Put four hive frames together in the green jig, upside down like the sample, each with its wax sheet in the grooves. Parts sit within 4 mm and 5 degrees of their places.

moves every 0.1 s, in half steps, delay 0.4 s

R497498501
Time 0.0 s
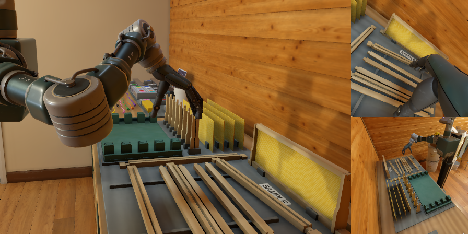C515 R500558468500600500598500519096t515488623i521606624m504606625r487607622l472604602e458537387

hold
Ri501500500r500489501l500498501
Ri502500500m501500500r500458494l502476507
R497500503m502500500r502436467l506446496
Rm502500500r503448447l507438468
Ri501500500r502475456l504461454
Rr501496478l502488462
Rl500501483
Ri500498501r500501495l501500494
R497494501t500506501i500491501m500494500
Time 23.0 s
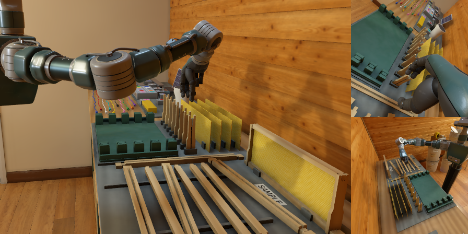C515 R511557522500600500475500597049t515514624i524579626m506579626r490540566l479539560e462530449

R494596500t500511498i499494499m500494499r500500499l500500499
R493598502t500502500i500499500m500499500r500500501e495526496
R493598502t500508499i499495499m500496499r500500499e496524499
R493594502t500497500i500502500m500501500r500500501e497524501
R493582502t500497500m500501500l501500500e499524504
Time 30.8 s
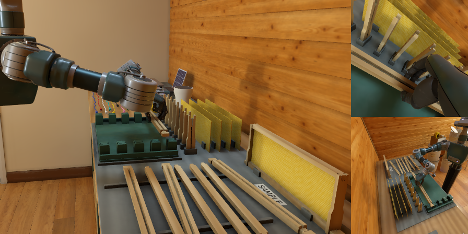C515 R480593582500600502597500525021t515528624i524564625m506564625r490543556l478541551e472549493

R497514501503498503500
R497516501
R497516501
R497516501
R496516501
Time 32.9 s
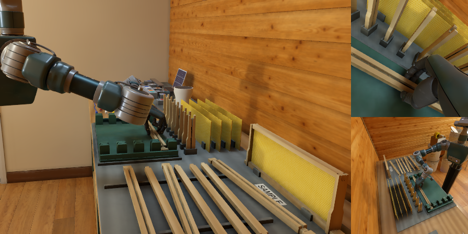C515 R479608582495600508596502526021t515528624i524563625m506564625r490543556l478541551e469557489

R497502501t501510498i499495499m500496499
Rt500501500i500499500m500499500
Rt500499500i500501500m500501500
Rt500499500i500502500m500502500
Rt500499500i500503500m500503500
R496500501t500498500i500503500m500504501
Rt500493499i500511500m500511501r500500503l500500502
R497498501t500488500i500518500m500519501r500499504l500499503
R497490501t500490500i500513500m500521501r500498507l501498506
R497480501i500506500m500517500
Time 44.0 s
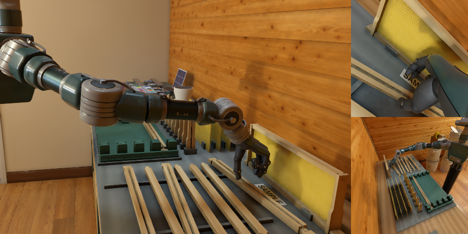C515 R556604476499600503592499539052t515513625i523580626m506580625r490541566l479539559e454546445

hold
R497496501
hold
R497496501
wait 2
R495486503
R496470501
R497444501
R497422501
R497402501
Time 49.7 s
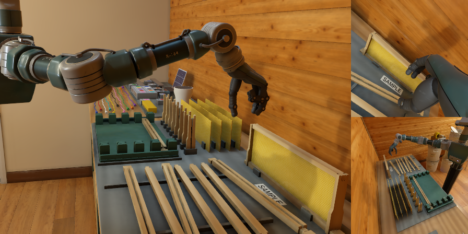C515 R548555469502600501593497538052t515513625i523580625m506580625r490541566l479539559e449529436

Re498474499
Re501474498
Re501474498
Re501474498
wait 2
R497488501
R500478500
R507480498
R516492495
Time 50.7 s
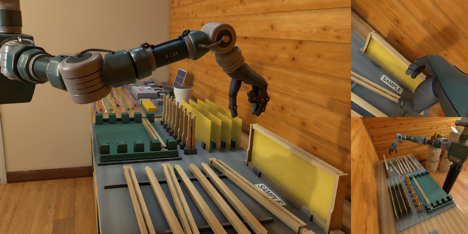C515 R548555468502600501593497537052t515513625i523580625m506580625r490541566l479539559e449530436

R531506487499498502500
R543514482
R538514485
R526512491
R510518495
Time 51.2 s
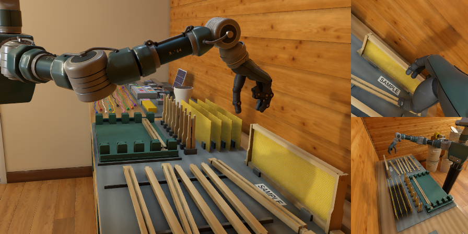C515 R551552467502600501593498537052t515513625i523580626m506580625r490541566l479539559e451529438

R501534496
R499558497
R500576500
R499584502
R497584501
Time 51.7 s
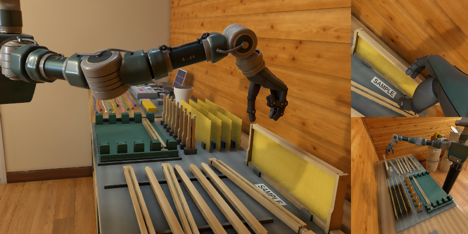C515 R559558464501600501592498538052t515513625i523580626m506580625r490541566l479539559e457529447

R496582501
R496578499
R496576501e502520507
R496574501e505524512
R496570501e505530516
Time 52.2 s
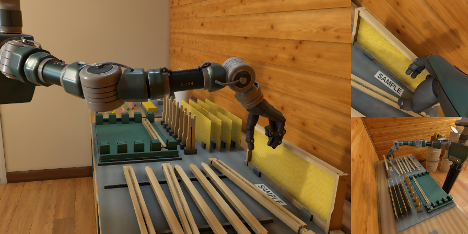C515 R560579464501600501592498538052t515513625i523580626m506580625r490541566l479539559e456536445

R495568503e507530519
R496550501e507520517
R496532501
R496512501
R495502503
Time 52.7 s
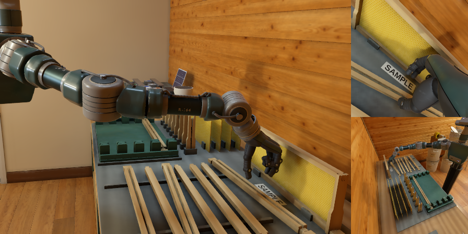C515 R560599463501600501592498538052t515513625i523580626m506580625r490541566l479539559e456543446

hold
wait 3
R497494503
hold
hold
hold
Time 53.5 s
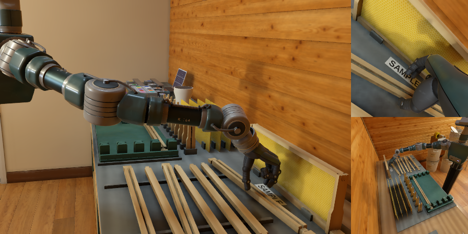C515 R560606463501600501592498538052t515513625i523580626m506580625r490541566l479539559e456546448

R477516520501498503500
R461532536
R468526528501498503500
hold
R495500503
hold
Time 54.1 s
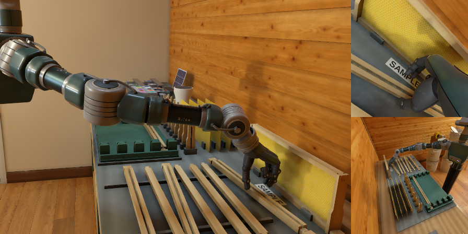C515 R559606465501600501592499539052t515513625i523580626m506580625r490541566l479539559e455546447

Rt500502500i500497500m500497500
Rt500508500i500492500m500492500
Rt500511500i500488500m500488500
Rt500511500i500488500m500488500
Rt500511500i500494500m500490500
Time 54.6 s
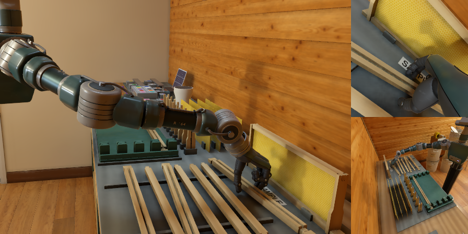C515 R555610469499600502592500539052t515513625i523580626m506580625r490541566l479539559e453547445

Rt500504500i500494500m500495500
Rt500504500m500499500
Rt501508498i500495499m500496499r500500499
Rt503524491i499490496m500489495r500500497l500500498
Rt504535485i498484494m499483492
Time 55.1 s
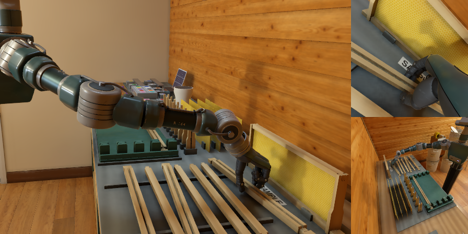C515 R555610469499600502592500539026t515526625i524567626m506567625r490541566l479539559e453547445

Rt503529488i498486495m499486493r500500497l501500497
Rt503528489i498485495m499485494r500500497l501501497
Rt503527490
Rt502526491m500486495r500500497l500500498
Rt502524491i498487496m500487495r500500497l500500498
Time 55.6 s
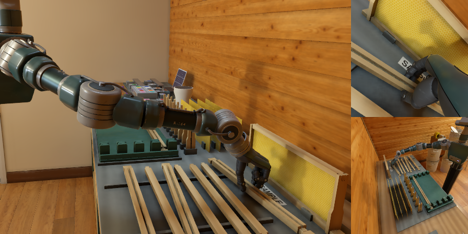C515 R555610469499600502592500539020t515530624i524565625m506565625r490541564l479539558e453547445

Rt502522493i498488497m500488496l500500498
Rt501519494i498490497m500490496r500501497l500501498
Rt501517495l500501498
R496494501t501515496i498492498m499492497
R496484501t501514496i499493498r499501499l500501499
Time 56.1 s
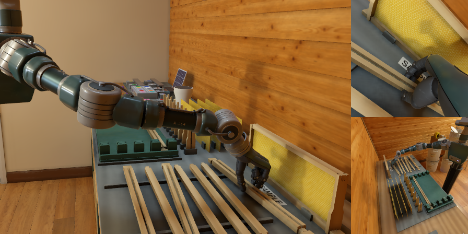C515 R555610469499600502592500539020t515529624i524564625m506564625r490541559l479540554e453547445

R493474502l500501499
R478462510t501515496
R458456518t501516496i499492498r500501499
R433454525498502499500
R414456533498504499500
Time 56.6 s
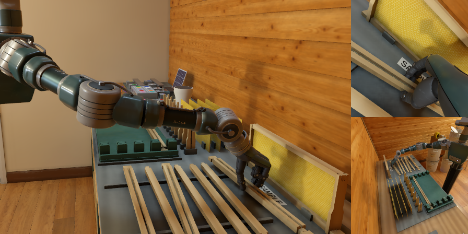C515 R555609468499600502592500539021t515528624i524564625m506564625r490542557l478541551e453546444

R405458541
R403458547500502500500
R404462551500504500500t501514496i499493498
R407464554m500493497
R409468561499504502500
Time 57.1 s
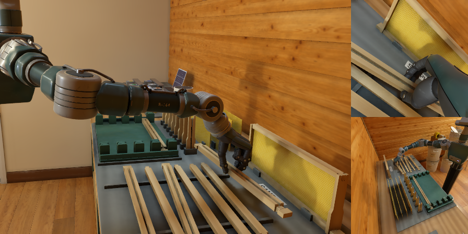C515 R540598475500600501593499538021t515528625i524564626m506564625r490543556l478542551e444539432

R411472568
R415476574500502500500
R420480579500504500500
R426486586
R433490592500502500500
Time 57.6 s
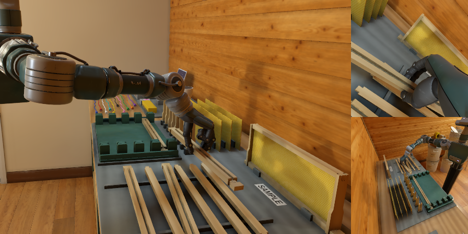C515 R515589489500600501594500535021t515528625i524564626m506564625r490543556l478542551e433529423

R438496596500504500500
R441498599e558540554
R447500601499502502500e565540567
R450504604497502501500
R452508604498504499500t502515496m500492497
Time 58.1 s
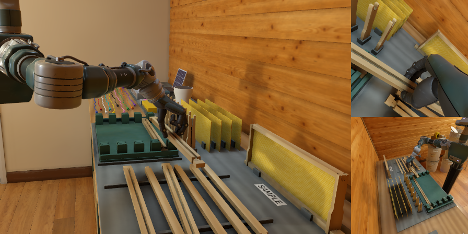C515 R496585511500600501595499533021t515528625i524564626m506564625r490543556l478542551e437532426

R454508605
R454506605500502500500
R452506602500502500500e544536613
R452506602500504500500e536528617
R452508602e525528619
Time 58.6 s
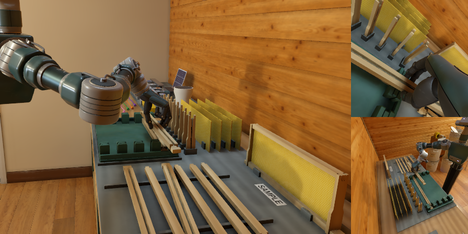C515 R483587538500600500596500530021t515528625i524564626m507564625r490543556l478542551e455545445

R454508603500502500500e516524621
R456506599500502500500e506520618
R460506586500502500500e499516601
R467506569500502500500e496508578
R480510542
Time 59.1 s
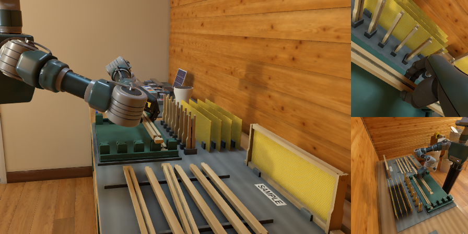C515 R471589566500600500596500527021t515528625i524564626m507564625r490543556l478542551e466555476

R489512522
R494510506
hold
hold
hold
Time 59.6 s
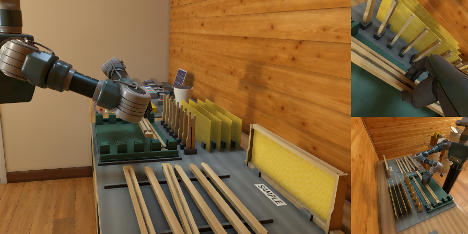C515 R464591584500600499597500526021t515528625i524564626m507564625r490543556l478542551e466558500

Rt500514496m499493497
R498500499
hold
R498500499
Rt501516496m500492497
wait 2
R494506504498500499500
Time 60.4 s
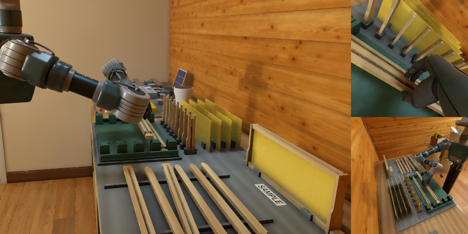C515 R464592584500600499597500526021t515528625i524564625m506564625r490543556l478542551e466559501

R492512506497500501500t501514496m499493497
R492514506
R495514503
R496516501
R498516499
R498514499
R497512501t502515496
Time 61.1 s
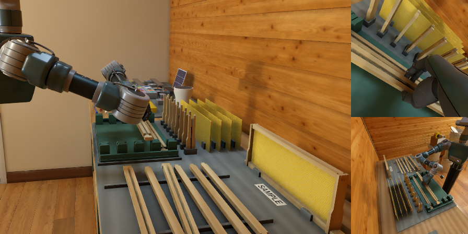C515 R463595585499600498597501526021t515528625i524564625m506564625r490543556l478542551e465560502

R497508501
hold
hold
hold
R497510501498500499500
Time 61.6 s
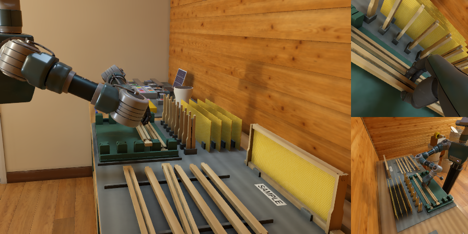C515 R463599585499600498597501526021t515528625i524564625m506564625r490543556l478542551e465562501

R497522501496500501500
R497534501
R497536501496500501500t501516495m500492497
R497530501
R497522501
Rt501517495i499493498
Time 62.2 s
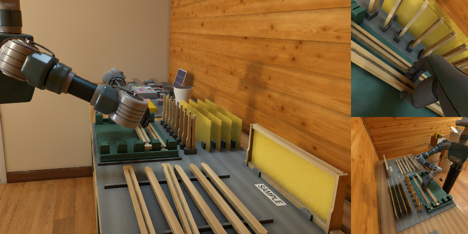C515 R463603585499600497597502526021t515528625i524564625m506564625r490543556l478542551e464564501

Rt502518495i499492498
Rt502520494m500491496
hold
Rt501515496i499494498m500493497
Rt500505499i500498499m500498499
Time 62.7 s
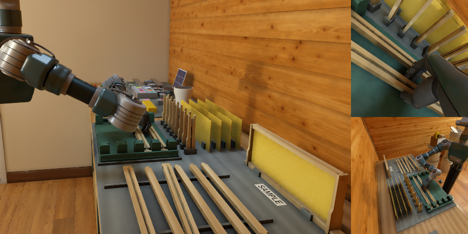C515 R463608585499600496597502526021t515528624i524564625m506564625r490543556l478542551e463566501

Rt500499500i500501500m500501500
Rt500499500i500502500m500502500
Rt500498500i500503500m500502500
Ri500503500m499503500
Rt500495499i500507500m500506500r500499501l500499501
Rt500493500i500512501m500508500r500497503
R498498499t500494500i500513501r500498506l501498505
R498488499t500497500i500512501m500505500r500499504l501499504e506490500
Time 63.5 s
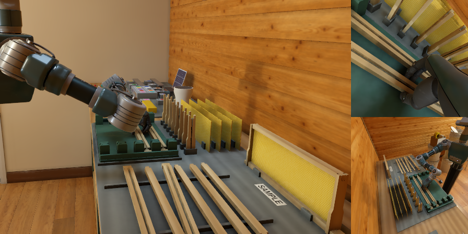C515 R463608585499600495597502526025t515525625i524565625m507566625r490543556l478542551e463566501

R500476500i500509501m500504501r500500503l501498504e508484501
R500460494i500501500m500504501r500500502l500500504e509480497
R502452482i500496500m500501500r500500502l500500504e511478485
R510456455i500494500m500499500r500500502
R520468431500502500500i500496500r500500502
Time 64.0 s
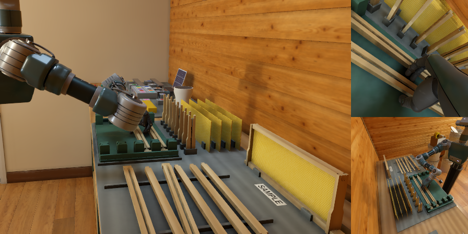C515 R463607585499600495597502526042t515519624i524579625m506574625r490540561l479540555e463566501

R526474412503502499500r500500502
R529476402503502499500r500500502
R529478396500502500500e491468384
R529482396500502500500e482460385
R531484397500502500500
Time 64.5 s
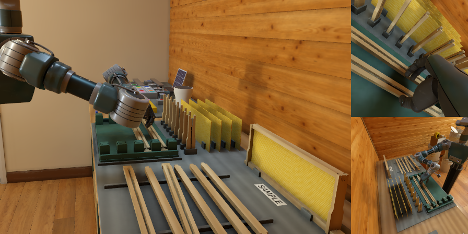C515 R466597573499600496597502525041t515519624i524575626m506575625r490540564l478539559e466561493

R529488396500502500500
R529492396501502498500
R529496396501502498500
R532500395500504500500
R532504395
